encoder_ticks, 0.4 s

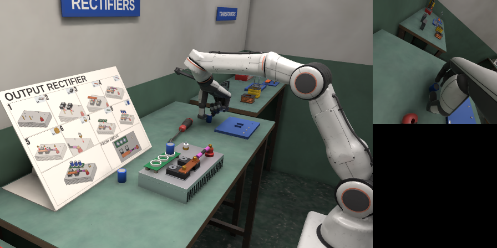R joints 9 28 69 -70 105 65, 659 -231 18, 0 0 -100, -23 -97 0, 20, tips 24 38 155, 24 96 156, 9 62 105, -14 57 94, -30 55 85. Torso joints 256. Base. Camera 155 950 476, 43 -83 -36, -88 -48 6
2151,2368,2831,1251,3241,2782,20,24,38,155,24,96,156,9,62,105,-14,57,94,-30,55,85,256,0,0,2048

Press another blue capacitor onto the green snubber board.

2151,2368,2836,1254,3233,2789,11,25,42,155,25,88,156,9,61,105,-14,57,94,-30,56,84,256,0,0,2048
